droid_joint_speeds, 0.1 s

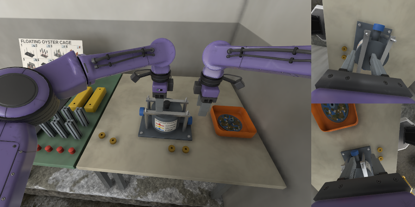R joints 145 24 36 92 -14 -87 -23, 524 -174 176, 1 0 -100, -99 10 -1, 46. L joints 122 4 65 65 -20 -103 -9, 547 -11 174, 0 0 -100, 100 -6 0, 46. Torso joints 614. Base. Camera 133 0 556, 74 1 -68, 1 -100 0

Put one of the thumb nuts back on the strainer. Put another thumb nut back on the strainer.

[0.10, -0.25, 0.18, 0.38, 0.01, 0.33, 0.32, 0.52, 0.27, 0.60, -0.27, 0.74, -0.11, 0.31, 0.56, 0.52, -0.005, 0.000, 0.000, 0.00]
